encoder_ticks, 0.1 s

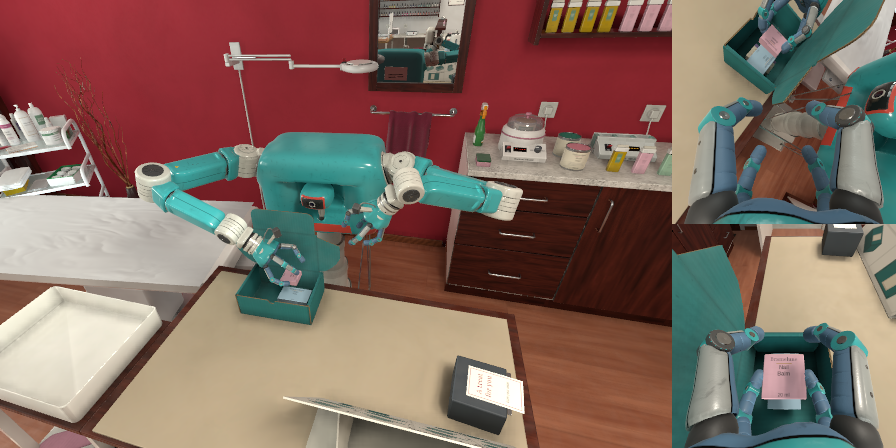R joints 89 57 -91 120 -70 20 -69, 389 -14 147, 2 81 -59, 68 -44 -58, 64, tips 0 -37 123, 36 0 123, 0 40 123, -40 0 123. L joints 62 74 -34 130 -59 72 -26, 321 160 250, -8 -62 -78, -9 -78 62, 66, tips 0 40 123, 39 0 123, 0 -39 123, -40 0 123. Torso joints 395. Base. Camera 1110 281 817, -81 -18 -56, -19 98 -4
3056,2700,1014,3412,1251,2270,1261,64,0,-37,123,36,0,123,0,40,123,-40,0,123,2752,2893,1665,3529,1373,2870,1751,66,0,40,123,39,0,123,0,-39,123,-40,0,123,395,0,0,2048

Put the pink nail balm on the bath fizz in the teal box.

3023,2676,985,3395,1210,2238,1257,49,0,-37,123,37,0,123,0,9,113,-9,0,113,2752,2893,1664,3529,1373,2870,1752,66,0,39,123,40,0,123,0,-39,123,-40,0,123,395,0,0,2048
